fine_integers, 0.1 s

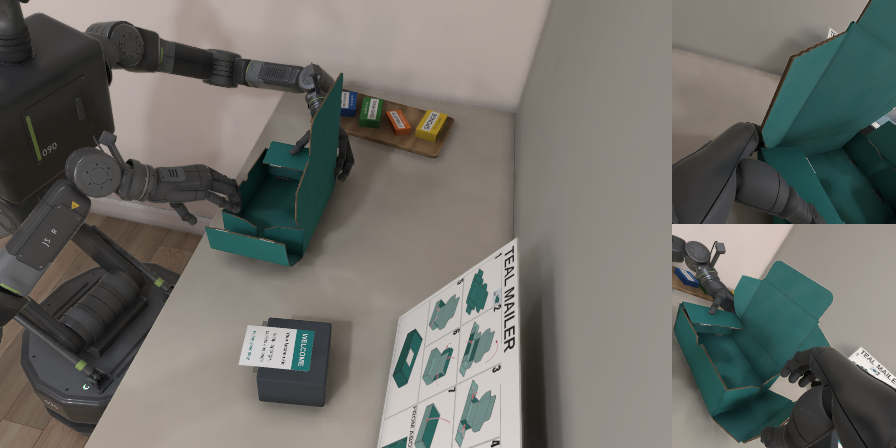R 474 -23 969, 23 28 -93, 63 69 36, 66, tips 15 6 125, 21 87 125, 4 87 125, -12 88 121, -27 90 109. L 525 297 866, -3 -89 -45, -100 -1 8, 96, tips 30 12 122, 20 -97 126, 4 -106 125, -12 -107 121, -28 -104 102. Base. Camera 978 -587 1674, -29 64 -71, 89 45 4
47434,-2261,96900,10663,27819,5244,6587,1520,627,12467,2126,8712,12519,447,8717,12524,-1229,8803,12119,-2746,8984,10900,52452,29675,86593,15812,-14804,8783,9600,3049,1173,12199,2041,-9725,12605,450,-10606,12516,-1247,-10704,12144,-2781,-10401,10241,0,0,0

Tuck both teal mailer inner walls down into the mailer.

50114,-6192,96167,8629,27744,6766,6627,1526,637,12470,2083,8749,12488,450,8735,12527,-1226,8807,12115,-2722,8943,10848,52323,29678,85835,15809,-15057,8817,8337,1362,746,12237,1952,-9048,12705,391,-10617,12552,-1250,-10704,12205,-2784,-10448,10212,-2,6,3
